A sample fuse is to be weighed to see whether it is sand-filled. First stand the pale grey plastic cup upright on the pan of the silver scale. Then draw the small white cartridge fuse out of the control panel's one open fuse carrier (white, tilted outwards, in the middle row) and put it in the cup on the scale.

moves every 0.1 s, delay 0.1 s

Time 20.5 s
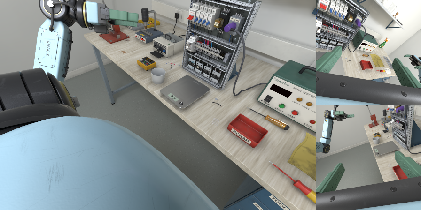C547 R583552282443524579582505557110e607576174 L483543376598515511516458411110e416587318

hold
L501505503500499501500
L502512507500498504492
L505524514501496508500
L508537522501493511500
L510546527501491514500
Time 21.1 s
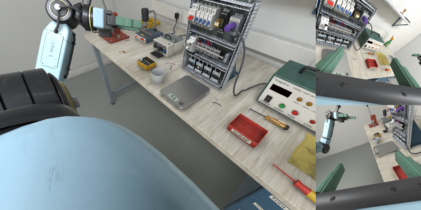C547 R583552282443524579582505557110e607576174 L486553381595525517526461412102e415586318

L510550529501490516500
L510551530502490516500
L510552531502490516500
L509552531501490516500
L509550530501490516500
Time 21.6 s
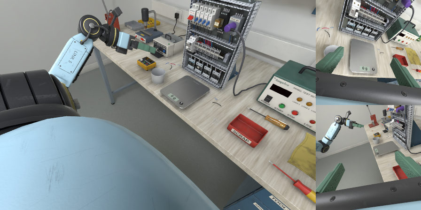C547 R583552282443524579582505557110e608576174 L491580397580550533551474418102e414584320

L508550530501490516500
L508550530502490516500
L508549529502490516500e516497517
L508546528502490515500e522500517
L506537523501492512500e521501514
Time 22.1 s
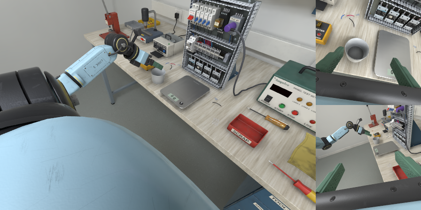C546 R581546280444524579582505556110e604570172 L494601411555569546568494427102e419575328

L504525516501495509500
L502514509501497505500
hold
hold
L500500500
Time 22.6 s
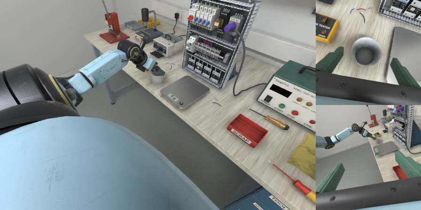C547 R583552282443524579582505557110e607576174 L496614417546573550573500431102e426582331

L501505502499499500500
L502511503
L504516507
L507520510500499500500
L509521511
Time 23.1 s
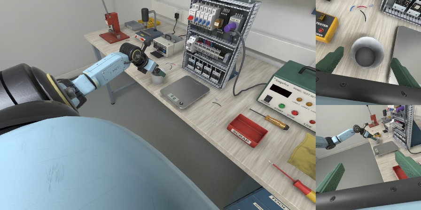C547 R583552282443524579582505557110e607576174 L498621420546574550574500432102e430584332

L509517510
L507512508
L505507505
L502504502
hold
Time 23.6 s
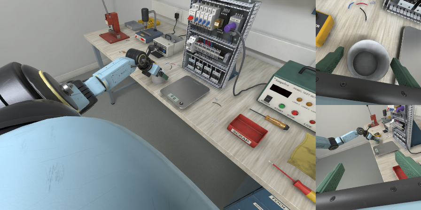C547 R583552282443524579582505557110e607576174 L501627424546574550574500432102e436585333

L500500500
L500499500500500500475
hold
L500500500
hold
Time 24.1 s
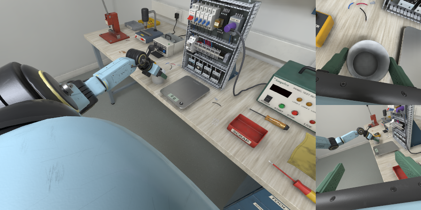C547 R583552282443524579582505557110e607576174 L501627424546574550574500432079e436585333

L500500500
L500495500
L500489500
L503481499
L508476496500502500500
L520478490500505500500
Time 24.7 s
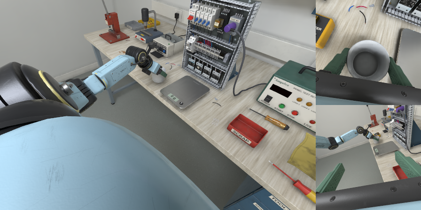C547 R583552282443524579582505557110e607576174 L502621423546574550574500432079e435583335

L533486482500508500500
L543493477500510500500
L547497475500512499500e521508501
L548498474500512499500e524509501
L548499474500511500500
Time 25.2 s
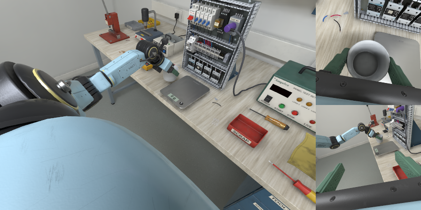C547 R583552282443524579582505557110e607576174 L522615413554574541561499421079e443585336

L544502476500509500500
L537505480500507500500
L525507487500504500500
L515506493
L507504497
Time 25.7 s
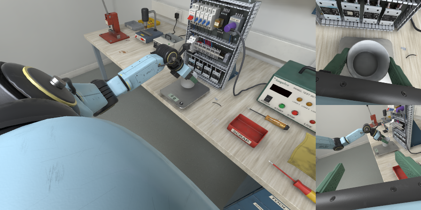C547 R583552282443524579582505557110e607576174 L541617403558574534551500414079e453588336

hold
L499500500
hold
hold
L498503499
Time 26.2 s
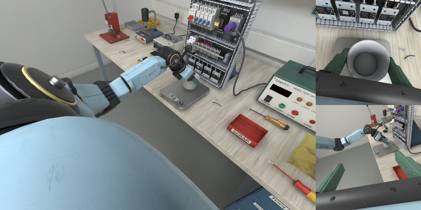C547 R583552282443524579582505557110e607576174 L542618402558574534551500414079e454588336

L496507498500501500500
L495509498
L495508498
L497506498
L499505499501500500523
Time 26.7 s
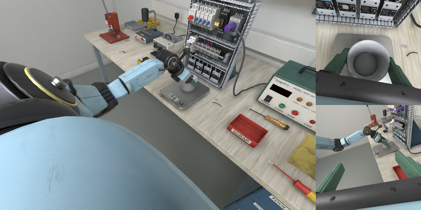C547 R584552282443524579582505557110e608576174 L540621401559574533550500413079e451589335

hold
hold
hold
L500499500
L499494499
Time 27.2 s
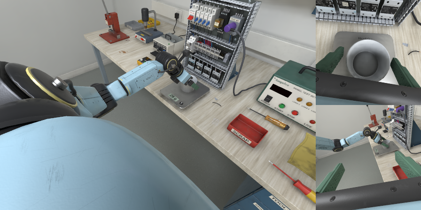C547 R583552282443524579582505557110e607576174 L540622401559573534550500413102e451589334

L496486499
L493474501500499499500
L491465506501498497500
L491461518503497495500e495492506
L491461529505495493460
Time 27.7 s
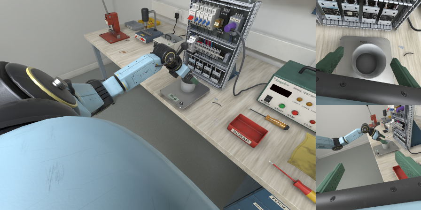C547 R583552282443524579582505557110e607576174 L537610403560571536552500414102e448586337

L492461537506493491460
L491461541507493490460
L492462540507493490460
L492465537507493491460
L494474528505495493500
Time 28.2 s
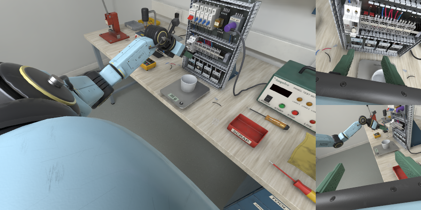C546 R581546280444524579582505557110e604570172 L531584421566556551561500421045e448574340

L496483518503497496500
L498492509502498498500
hold
hold
hold
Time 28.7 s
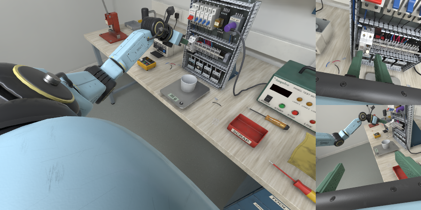C546 R581546280444524579582505557110e604570172 L529577428566550556564500424026e449573342

L503503501
L505505504
L508508507
L510510510499499500500
L511509510
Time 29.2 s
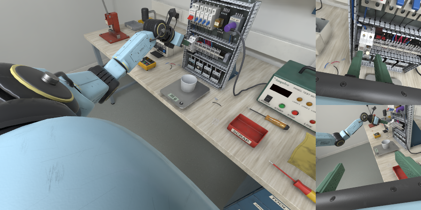C546 R581546280444524579582505557110e604570172 L533580431566550556565500424026e453572342

L510508509
L509507507
L507506506
L505504505
L503502503
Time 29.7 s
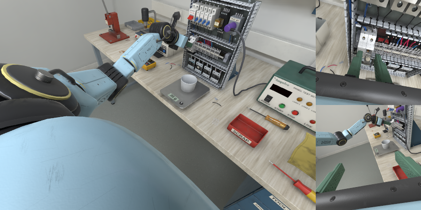C546 R581546280444524579582505556110e604570172 L537584435566550556565499424026e460571343

L502501501
hold
hold
L500500500500500500474
hold
hold
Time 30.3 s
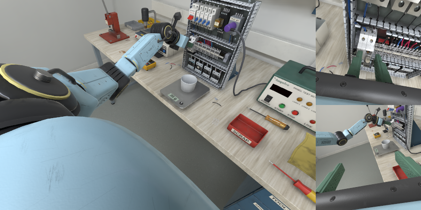C546 R581546280444524579582505557110e604570172 L538584435566550556565499424016e460571343

hold
L499499500
L498498499
L496495497
L492491493
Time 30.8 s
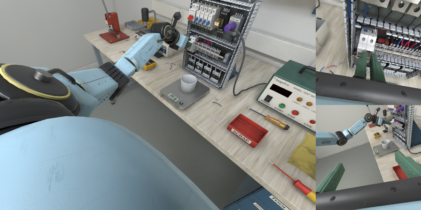C546 R581546280444524579582505557110e604570172 L537584434566550556565499424009e459571343

L489487490
L486484488
L486482486e482502497
L492486484e487504496
L500494482500501501500
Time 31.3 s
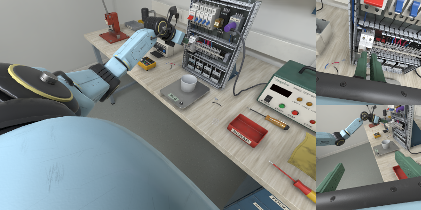C546 R581546280444524579582505557110e604570172 L531576428566550556565499424009e450572342

L506506476498503503500
L508517469496505505500
L509527465495506507500
L509532464495507508500
L509535464494508508500
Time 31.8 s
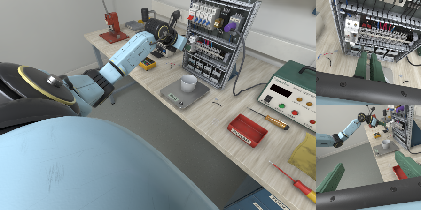C547 R583552282443524579582505557110e607576174 L535589415565558549560501420009e448582340

L508534465494508508500
L506527472495506506500
L504520480496504505500
L502511489
L501503496499501501500
